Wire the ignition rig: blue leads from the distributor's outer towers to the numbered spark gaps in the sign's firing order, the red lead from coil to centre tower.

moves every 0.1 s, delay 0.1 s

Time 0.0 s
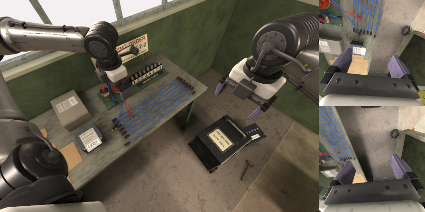C557 R553582307500600500566500425094e582546231 L463599335500600500566500425094e381550329 E549556

hold
R500497500 L500497500
R500491500e500491500 L500491500e500491500
R500483500e500482500 L500483500e500482500
R500476501e500477500 L500476501e500477500
R500473500e499476500 L500473500e500476499
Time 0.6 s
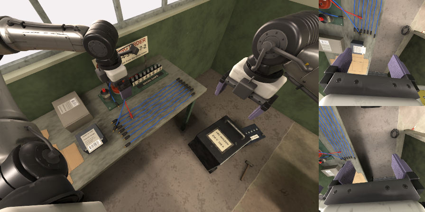C557 R553581307500600500566500425094e582546231 L463598335500600500566500425094e381550329 E549556

R500476500e499478500 L500476500e500478500
R500479500e500480500 L500479500e500479500
R500482500e501481500 L500482500e500480501
R500487500e502483500 L500487500e500483501
hold
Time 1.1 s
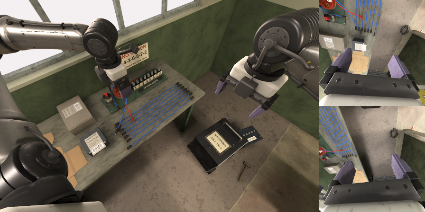C557 R553581307500600500566500425094e582546231 L463599335500600500566500425094e381550329 E549556

hold
hold
hold
hold
hold
B502500504
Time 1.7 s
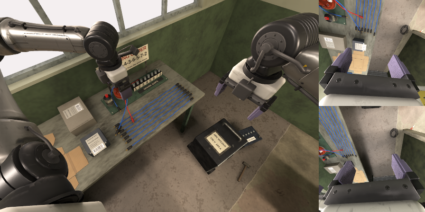C557 R553582307500600500566500425094e582546231 L463599335500600500566500425094e381551329 E549556

B505500511
B509500519
B512500525
B515499531
B519499538
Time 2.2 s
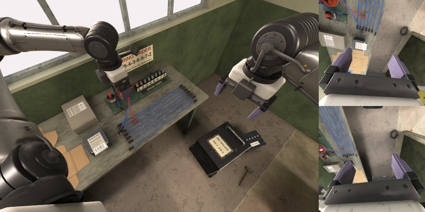C557 R553582307500600500566500425094e583546233 L463599335500600500566500425094e380551328 E549556

B523499544
B527497550
B530495555
B533494560
B536492565
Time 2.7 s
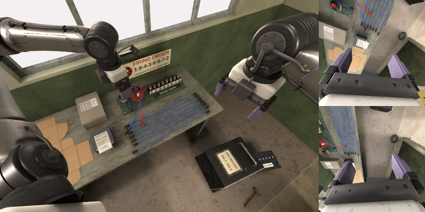C557 R553582307500600500566500425094e583546235 L463599335500600500566500425094e380551328 E549556

B539489570
B542486573
B545483576
B546479580
B546475582
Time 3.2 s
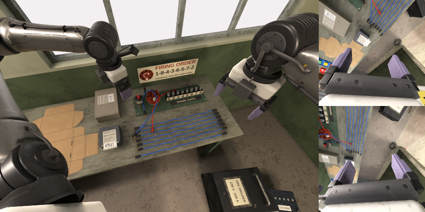C557 R553582307500600500566500425094e584546235 L463599335500600500566500425094e380551326 E549556

B546472583
B546469584
B544465585
B541462585
B538460585
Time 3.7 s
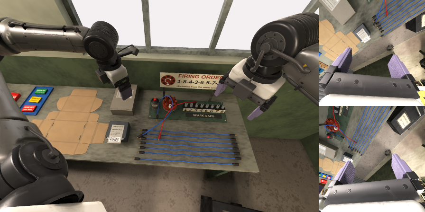C557 R553582307500600500566500425094e584546235 L463599335500600500566500425094e380551325 E549556

B535459584
B532458581
B528457579
B523458576
B519460573
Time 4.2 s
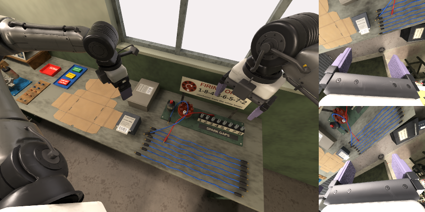C557 R553582307500600500566500425094e584546233 L463599335500600500566500425094e380551325 E549556

B516462570
B513465566
B510467560
B507470555
B505474550
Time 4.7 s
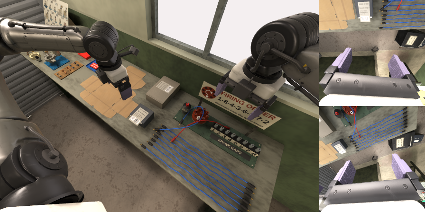C557 R553582307500600500566500425094e583546233 L463599335500600500566500425094e380551326 E549556

B504478544
B503481538
B501484531
B500488525
B501491518
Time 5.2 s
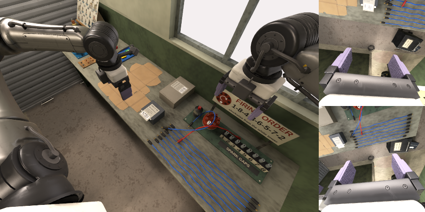C557 R553582307500600500566500425094e582546232 L463599335500600500566500425094e381551328 E549556

B501495511
hold
hold
hold
hold
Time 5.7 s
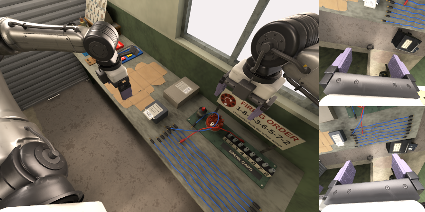C557 R553582307500600500566500425094e582546231 L463599335500600500566500425094e381551329 E549556

hold
hold
E492500
E470501
E437502
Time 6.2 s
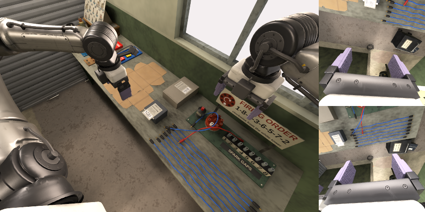C557 R550582309500600500568500427094e582546234 L459599333500600500568500427094e378551324 E547556

E404504
E380505
E371505
E377504
E398503
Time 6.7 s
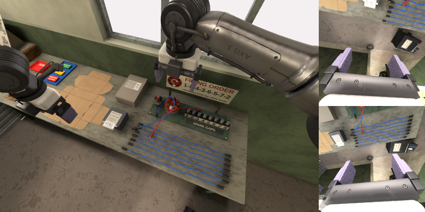C558 R500581324500600500597500478094e568546280 L411599294500600500597500477094e348550241 E514558

E432502
hold
hold
hold
hold
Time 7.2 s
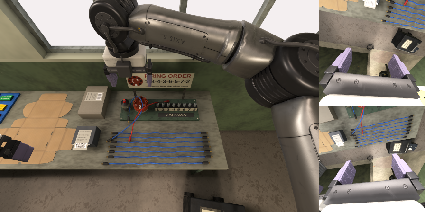C558 R479581322500600500600500501094e555546295 L399599271500600500600500501094e351550205 E500558

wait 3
R500502500 L500502500
R500508500e500508500 L500508500e500508500
R500515500e500516500 L500515500e500516500
R500522500e500521500 L500522499e500521500
R500526500e501523501 L500526500e500522500
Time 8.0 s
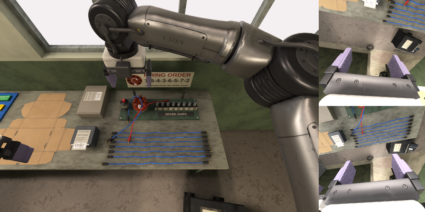C558 R479582322500600500600500501094e555547295 L399599271500600500600500501094e351552205 E500558

R500524500e501523500 L500524500e500522501
R500522500e500522500 L500522500e500522500
R500520500e500521500 L500520500e500521500
R500520500e500520500 L500520500e500521500
R500520500e500519500 L500520500e500520500
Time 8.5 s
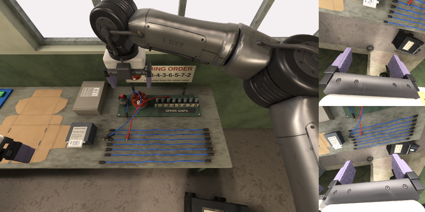C558 R479583322500600500600500501094e555548295 L399601271500600500600500501094e351552205 E500558

R500519500e500519500 L500520500e500519500
R500518500e500519500 L500518500e500519500
R500519500e500519500 L500519500e500519500
R500519500e500519500 L500519500e500519500
R500517499e500518500 L500517500e500518500
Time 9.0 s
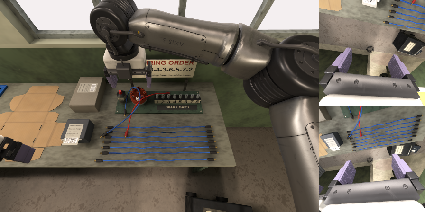C558 R479583322500600500600500501094e555548295 L399601271500600500600500501094e351552205 E500558

R500513500e500516499 L500513500e501516500
R500507500e499510499 Le501510499
hold
hold
hold
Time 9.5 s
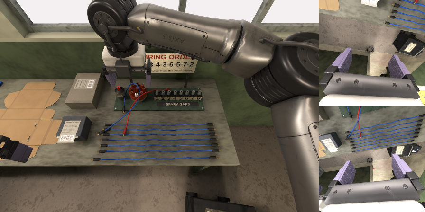C558 R479581321500600500600500501094e555546295 L399598271500600500600500501094e351550205 E500558

hold
R499502499497503504500
R497502499494508508500
R495503498490513513500
R493505496486517518500
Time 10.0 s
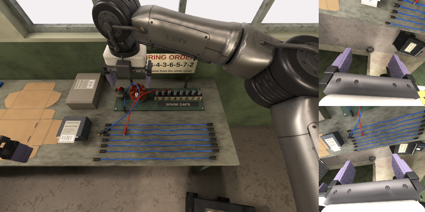C558 R478582321492599494599508493094e558549296 L399599271500600500600500501094e351550205 E500558

R492506495483519520500
R491505496481520520500
R491505496479520518500
R492506496477520517500
R493506496476519516500
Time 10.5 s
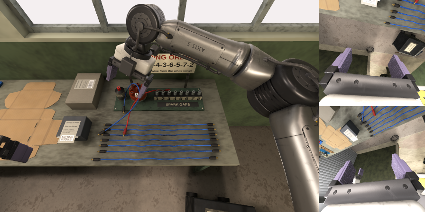C558 R473584319453584472582530452094e568566298 L399599271500600500600500501094e351550205 E500558

R493506497476518515500
R493506498475518514500
R493506498473517513500e512530497
R494506498472516512500e512531495
R494506498471515511500
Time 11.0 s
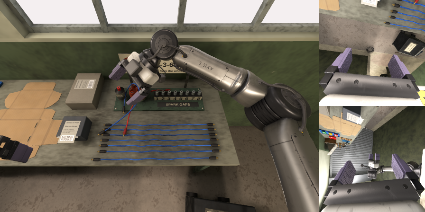C558 R470587317423550461553515416094e576583297 L399598271500600500600500501094e351550205 E500558

R494506498470514511500
R495506499470512510500 L500501500
R495506499470511509500
R495506500469511509500
R495507500468511508500
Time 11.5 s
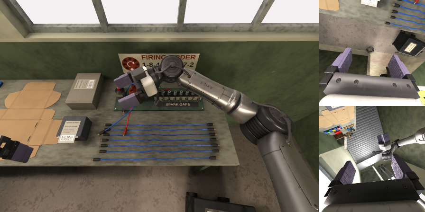C558 R467590317408513463532471410094e578601292 L399599271500600500600500501094e351550205 E500558

R496508500468509507500
R496509500468508506500
R496510500467507505460
R496510500466506504460
R496510501467506504460
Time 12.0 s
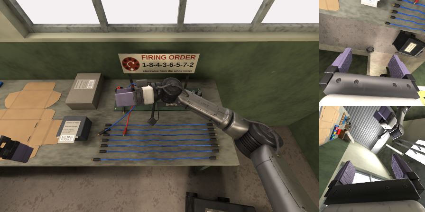C558 R464595317403485480524425438094e579616285 L399599271500600500600500501094e351550205 E500558

R496510501467505504500
R496511501466504504460
R496512500466504504460
R496513501467504504460
R496513501467503504465
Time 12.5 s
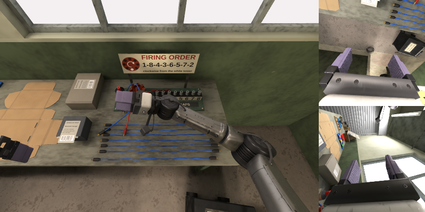C558 R462601317404473503527404492057e579626279 L399599271500600500600500501094e351550205 E500558

R496513501466503504500
R496514500466503504500
R496515500466502504500
R496515500466502503500
R496515501467502503500
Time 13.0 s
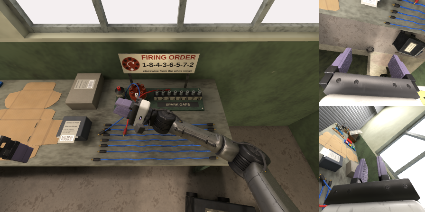C558 R460609318406475525534420549026e578632274 L399599271500600500600500501094e351550205 E500558

R496516500467502503500
R496517500466503503500
R496517499466503503500
R496518499466503502500
R495520499466504500500e490510492
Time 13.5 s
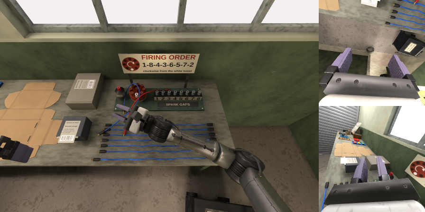C558 R458618317409492540541466585026e575638270 L399599271500600500600500501094e351550205 E500558

R495521499466504498500e488508494
R495523498467505495500e489504498
R495524498468505492500e487501501
R496525498468507490500e483501502
R496526498469509489500e480501502
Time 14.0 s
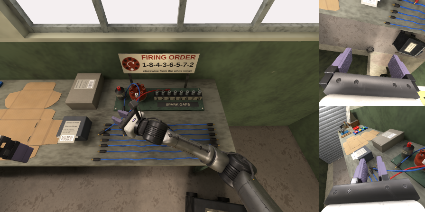C558 R455630317414527543549518586026e567640269 L399599271500600500600500501094e351550205 E500558

R496527497471512487500e476500502
R496526497472514485500
R497526497474516484500
R498526497476517483500
R499526497479520482500
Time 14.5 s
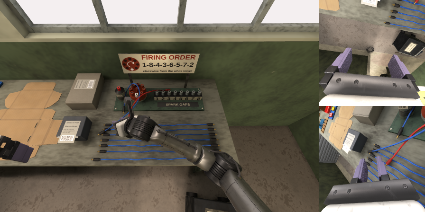C558 R453644315437568537575540554026e553640269 L399599271500600500600500501094e351550205 E500558

R499524497481522481500
R499524497484524481500
R500522497487525481500
R501521497489525481500
R500518497491524483500
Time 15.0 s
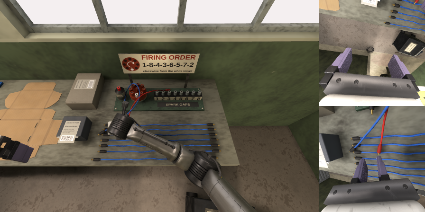C558 R453657313480593530598519505026e533635269 L399599271500600500600500501094e351550205 E500558

R500514497494519487500e474488500
R500509498497513491500e485489504
R501505499499507495500e493493504
Re497497501
R500500500
